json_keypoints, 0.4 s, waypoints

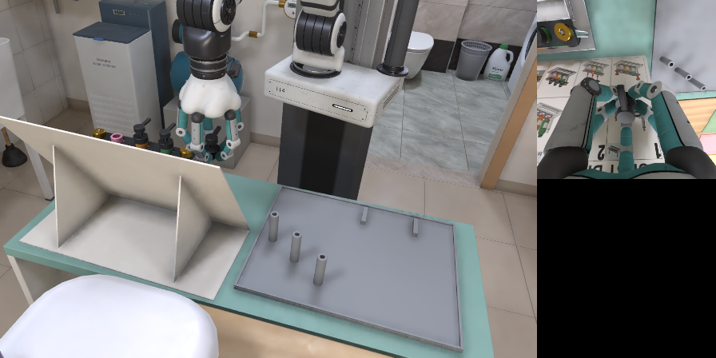R 610 47 208, 0 1 -100, 70 71 0, 23, tips 0 -22 144, 18 -7 145, 11 15 144, -10 14 144, -19 -7 145. Base. Camera 1134 447 634, -71 -38 -60, -50 86 5
{"arm": {"points": [610.5, 46.6, 328.2, 595.1, 32.2, 208.1, 625.2, 62.5, 208.2], "thumb": [0.0, -22.0, 143.5], "index": [18.3, -7.1, 144.9], "middle": [11.2, 14.7, 144.4], "ring": [-10.5, 14.1, 144.3], "little": [-18.6, -6.5, 144.8]}, "base": [0.0, 0.0, 0.000]}

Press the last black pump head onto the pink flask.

{"arm": {"points": [617.3, -103.2, 345.8, 607.8, -112.6, 225.7, 628.0, -93.5, 225.8], "thumb": [0.0, 1.4, 128.0], "index": [-18.7, 6.9, 112.0], "middle": [-11.5, -15.3, 114.5], "ring": [11.2, -15.0, 114.7], "little": [20.3, 3.0, 111.8]}}
